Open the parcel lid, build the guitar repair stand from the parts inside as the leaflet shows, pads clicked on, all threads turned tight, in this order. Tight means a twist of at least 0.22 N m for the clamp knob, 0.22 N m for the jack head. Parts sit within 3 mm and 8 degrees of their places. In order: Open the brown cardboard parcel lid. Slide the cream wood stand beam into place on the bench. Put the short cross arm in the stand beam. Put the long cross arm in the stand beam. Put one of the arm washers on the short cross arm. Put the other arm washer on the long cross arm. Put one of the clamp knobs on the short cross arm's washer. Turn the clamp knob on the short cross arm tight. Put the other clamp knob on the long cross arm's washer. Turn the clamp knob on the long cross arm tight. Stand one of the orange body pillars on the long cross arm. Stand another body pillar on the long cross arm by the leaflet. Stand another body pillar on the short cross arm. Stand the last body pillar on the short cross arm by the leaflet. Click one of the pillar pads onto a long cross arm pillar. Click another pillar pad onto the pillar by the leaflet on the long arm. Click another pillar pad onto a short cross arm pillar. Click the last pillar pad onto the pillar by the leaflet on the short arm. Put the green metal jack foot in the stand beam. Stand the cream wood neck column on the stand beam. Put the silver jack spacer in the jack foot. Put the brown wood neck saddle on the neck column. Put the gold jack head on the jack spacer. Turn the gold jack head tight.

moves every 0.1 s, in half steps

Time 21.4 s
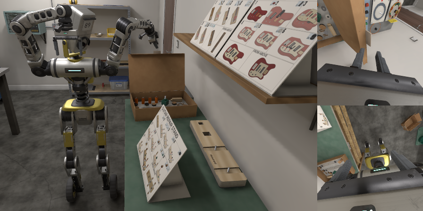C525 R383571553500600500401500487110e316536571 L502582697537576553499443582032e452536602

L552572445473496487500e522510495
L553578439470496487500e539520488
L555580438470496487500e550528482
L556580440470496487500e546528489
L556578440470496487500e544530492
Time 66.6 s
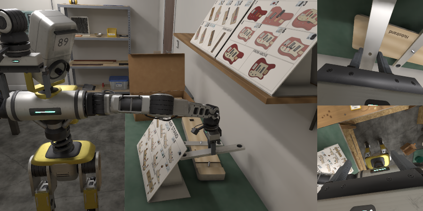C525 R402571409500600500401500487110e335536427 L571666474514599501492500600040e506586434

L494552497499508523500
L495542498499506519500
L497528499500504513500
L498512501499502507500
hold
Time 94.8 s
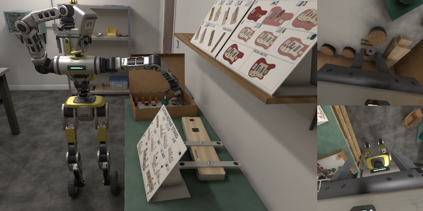C525 R381571567500600500401500488110e314536586 L552689669538593503483504598032e497594621

hold
hold
hold
L500500500499500498491
hold
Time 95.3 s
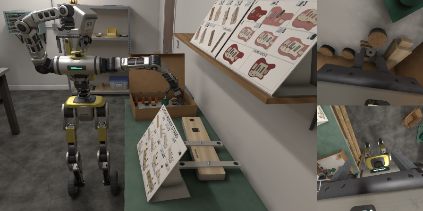C525 R381571567500600500401500488110e314536586 L552690669538592502483504598024e497594622

hold
hold
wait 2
L500478500501500502500
L500454500
L502432495501500502500
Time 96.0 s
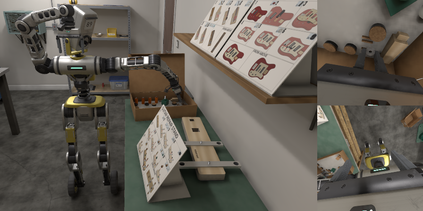C525 R381571567500600500401500488110e314536586 L552683669538593503483504598024e497593619

L500418488
L502414474501502506500
L502418462501506511500
L502428451502508512500
L502438446502508512500
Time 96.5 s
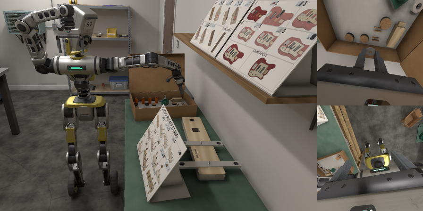C525 R381571567500600500401500488110e314536586 L553662659531595503487501599024e492586607

L503452452502506512500
L502468467500504509500
L502484483500502504500
hold
hold
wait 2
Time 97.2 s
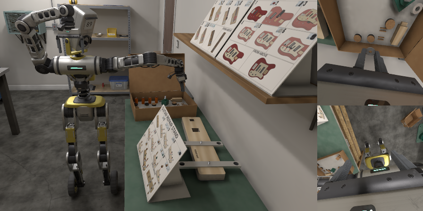C525 R381571567500600500401500488110e314536586 L553655653526597503489500599024e490584602

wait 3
B502500500
B508500500
B517500500
B526500500
B534500500
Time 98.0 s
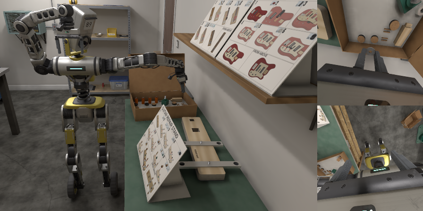C525 R382571561500600500401500488110e315536579 L554656647526597503489500599024e491584596

B541500501
B548500501
B554500501
B560500500
B564500500
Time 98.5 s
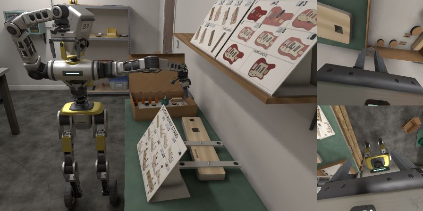C525 R385571534500600500401500488110e318536553 L557656621526597503489500599024e494584569

B567500501
B569500501
B570500501
B570500500
B568500500
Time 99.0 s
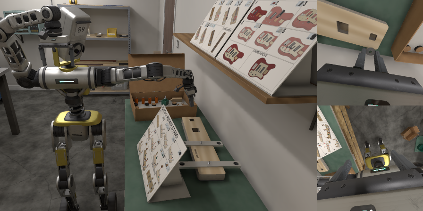C525 R390571497500600500401500488110e323536515 L562656584526597503489500599024e499584532

B566500501
L501502502 B563500501
B559500501
B553500500
B547500500
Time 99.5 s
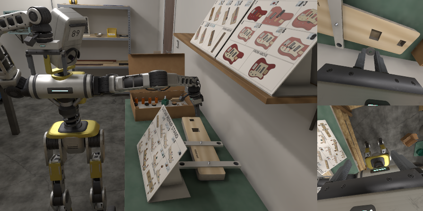C525 R394571463500600500401500487110e327536482 L566656551526597503489500599024e503584500

B540500500
B532500501
B524500501
B516500500
B507500500
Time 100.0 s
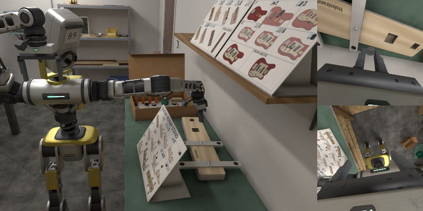C525 R396571447500600500401500487110e329536466 L568656535526597503489500599024e505584484

hold
hold
hold
hold
L500516487499502503500
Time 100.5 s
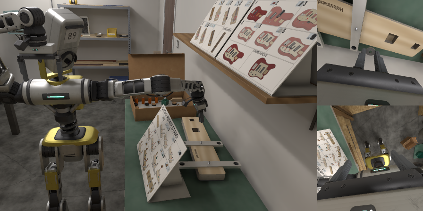C525 R396571447500600500401500487110e329536465 L568656535526597503489500599024e505584484

L500532475500502504500
L500548463499504507500
L499558453499506510500
L498562451500506512500
L500558454500506509500
